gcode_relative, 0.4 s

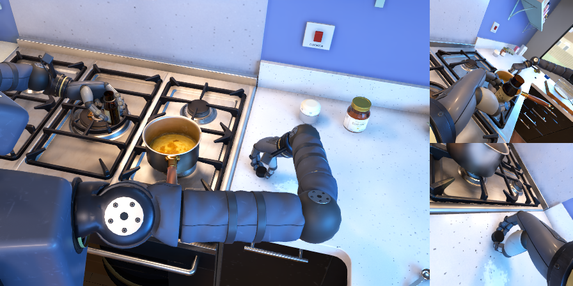R 436 -557 14, 0 0 -100, 87 50 0, 22, tips 16 28 124, 24 67 125, 7 63 124, -10 43 56, -22 42 51. L 524 -151 167, -75 -55 -36, -59 81 -1, 30, tips 15 -22 124, 23 -67 125, 6 -68 126, -10 -43 56, -22 -42 51. Camera -414 -303 952, 71 -10 -69, -9 -99 4

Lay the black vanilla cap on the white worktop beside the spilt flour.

T1 G91 G1 X-0.2 Y0.1 Z2.4 A0.0 B0.0 C0.0 S27.1
T1 M100 (thumb) -2.0 -21.8 5.3
T1 M100 (index) 1.6 14.0 3.0
T1 M100 (middle) 1.3 10.0 4.2
T2 G91 G1 X0.1 Y0.1 Z0.0 A0.0 B0.0 C0.0 S14.8
